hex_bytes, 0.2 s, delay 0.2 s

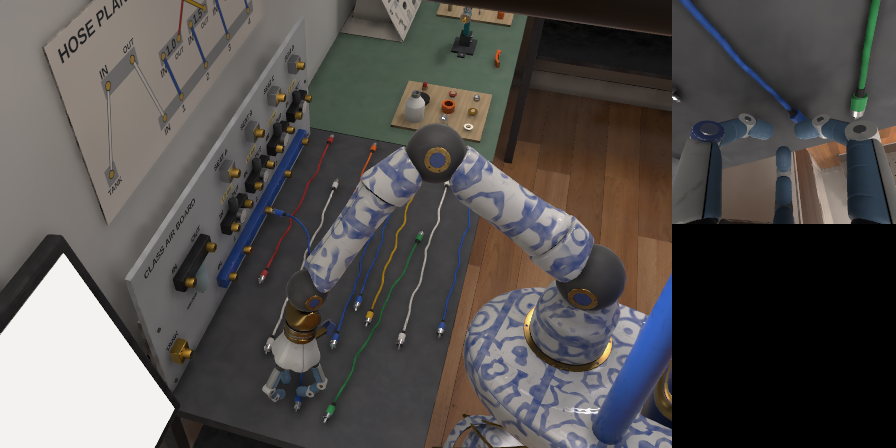R -106 1203 698, -18 96 -23, 31 -17 -93, 27, tips 0 -21 133, 19 11 133, -19 11 133. Base. Camera 2029, -1 72 69, 100 1 0

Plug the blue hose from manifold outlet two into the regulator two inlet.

82C82980A7F88077D9CF9800800800800800800800800800800800800
